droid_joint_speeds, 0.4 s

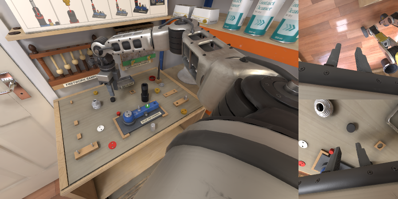R joints 95 46 -105 79 -84 80 3, 519 -284 98, -1 0 -100, 50 -86 -1, 36. L joints 120 80 -99 128 107 -102 5, 310 309 239, 0 0 -100, -71 -70 0, 35. Torso joints 472. Base. Head -49 44. Camera 94 -62 469, 47 -54 -69, -75 -66 0

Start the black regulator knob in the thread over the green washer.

[-0.22, -0.29, 0.02, -0.54, 0.01, -0.12, -0.72, 0.68, 0.00, 0.00, 0.00, 0.00, 0.00, 0.00, 0.00, 0.68, 0.000, 0.000, 0.000, 0.000, 0.00, 0.00]
